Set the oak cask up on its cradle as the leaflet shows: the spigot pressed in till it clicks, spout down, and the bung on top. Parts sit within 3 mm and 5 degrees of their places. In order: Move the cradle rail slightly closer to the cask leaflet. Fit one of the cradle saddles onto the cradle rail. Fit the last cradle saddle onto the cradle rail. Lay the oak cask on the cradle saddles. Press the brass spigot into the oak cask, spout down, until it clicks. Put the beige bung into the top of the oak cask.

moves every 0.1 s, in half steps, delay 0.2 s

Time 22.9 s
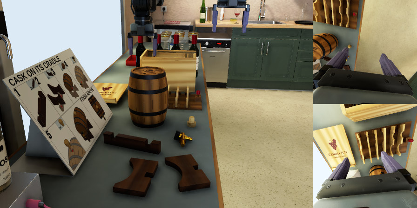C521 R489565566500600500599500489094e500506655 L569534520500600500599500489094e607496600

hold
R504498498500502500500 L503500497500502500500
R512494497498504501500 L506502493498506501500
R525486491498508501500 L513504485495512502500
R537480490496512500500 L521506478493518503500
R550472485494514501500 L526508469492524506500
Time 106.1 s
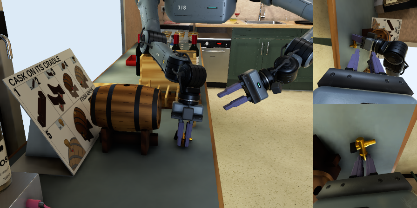C521 R525613452488597477599511494013e500549549 L555581463412545487454413518033e664524527

R501452502497504499500 L501500502498498501500
R501440502495510498500 L499500503499494503500
R502434504494516496500 L500498504498488505500
R504432505489520496500 L498496505496484506500
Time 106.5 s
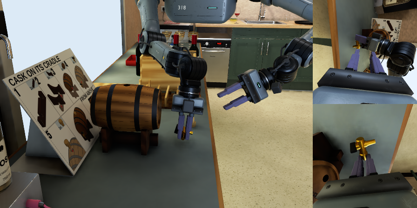C521 R525606453489596476599510492013e500551550 L555580463412544486454413518033e665524527

R506434504487526495500 L501496506496482506500
R506436504486530493500 L499494507494480507500
R506438504483530492500 L498496505495480509500
R504450505485530491500 L497496503494482511500
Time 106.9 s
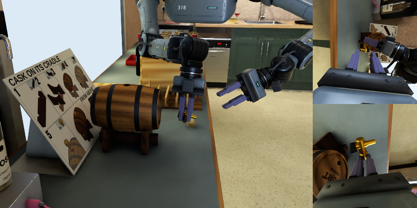C521 R526591454488595470597505476013e499553552 L555580464412540475455412515033e668526532

R503462503490530491500 L495494502494482511500
R506474499491530489500 L493494499494484511500
R505486498491532489500 L494496496493488514500
R505494498491532489500 L492496497493488514500
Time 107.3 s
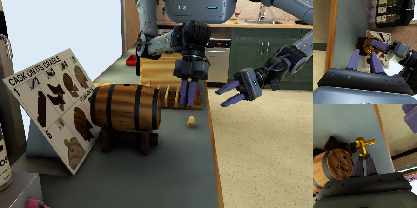C521 R527579455486592463589495454013e497554553 L554579465414533460460409513033e670529536

R505494496492530486500 L491496495493488514500
R505496496492530486500 L490494493494490516500
R505496498492532486500 L492494492494490516500
R505496498492532486500 L493494494493488514500
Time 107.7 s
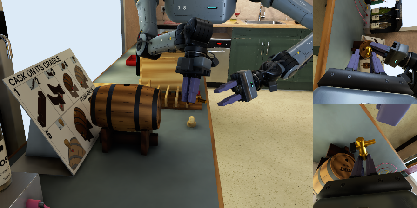C521 R528577454486591461574483435013e497554553 L552578464416521451468406514033e669534539

R505496496492530486500 L494496496493488514500
R505496496492530486500 L492496497494488516500
R504496498492530486500 L493496494493488514500
R504496498493528488500 L493494494493490514500
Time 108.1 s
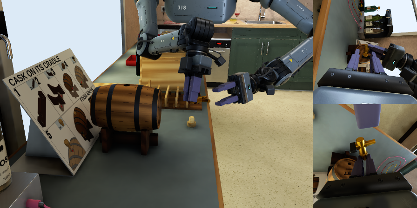C521 R529577453485590458554472421013e497553552 L551576463418509443478404516033e666540540

R504498498494524492500 L494496496494492511500
R504498498497516493500 L497498497497494508500
R502498499498510495500 L497498499498496505500
hold
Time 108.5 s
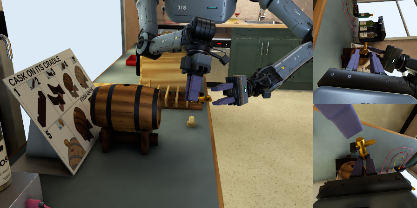C521 R530576453484589456533463413013e497553552 L549576462422498437486403519033e662546542

L500500500
hold
hold
R500500500 L492500492
L482498484498502501500
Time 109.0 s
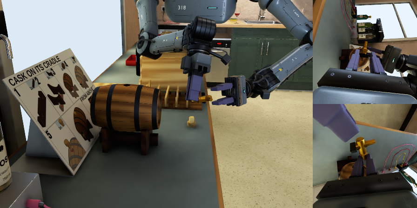C521 R530576453484588456528461412013e498552552 L549575462424496436488403520033e661548543

L472498475
L467498471
L472498475501500502500
L479498481
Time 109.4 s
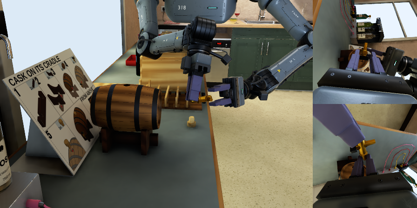C521 R530576453484588456528461412013e498552552 L545575458423495436489403521033e658549541

L487498490500500500500
hold
hold
L501500502500500500467
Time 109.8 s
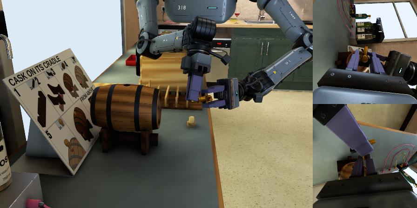C521 R530576453484588456528461412013e498552552 L541575454423494436490403521033e653551538

hold
hold
hold
L500502500
hold
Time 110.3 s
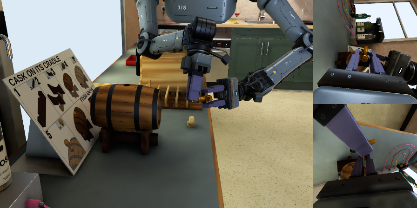C521 R530576453484589456528461412013e498552552 L541574454423494436490403521027e653551538

R500500500500500500525
hold
hold
hold
hold
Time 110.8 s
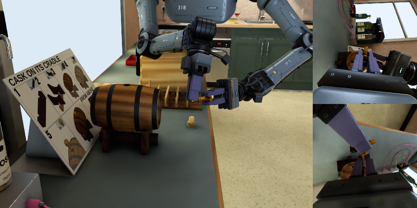C521 R530576453484588456528461412013e497552552 L541575454423494436490403521017e653551538

hold
hold
R502490504
R502480510
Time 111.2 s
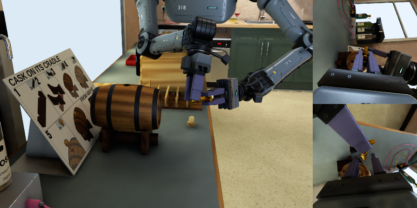C521 R530576453484588456528461412038e498552552 L541575454423495436490403521017e653551538

R496468517499500498500 L499500498503502501500
R488462523499502498540 L497502499507502501500
R469464524498504496540 L494506501515504504500e502490490
R450470526498504495540 L491508500522506506500
